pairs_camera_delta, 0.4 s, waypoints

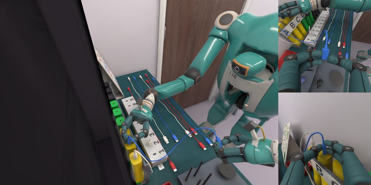R -33 160 489, -38 60 -70, -92 -18 34, 3, tips 0 -13 144, 12 6 146, -12 9 146. L 263 174 470, -50 19 84, 78 -33 54, 10, tips 0 15 129, 12 -13 131, -12 -11 130. Base. Camera 633, -4 -76 -65

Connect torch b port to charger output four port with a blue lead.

R: position x=+0 y=+1 z=+1 rotation rx=-0.3 ry=+0.1 rz=-0.1 grip=+9 thumb thumb_x=+0 thumb_y=-5 thumb_z=+2 index index_x=+0 index_y=+10 index_z=+1 middle middle_x=+0 middle_y=+7 middle_z=+1 | L: position x=+0 y=+0 z=+0 grip=-10 thumb thumb_x=+0 thumb_y=-8 thumb_z=-4 index index_x=+0 index_y=+8 index_z=-4 middle middle_x=+0 middle_y=+7 middle_z=-3 | base forward=+0 left=+0 turn_left=+0.0
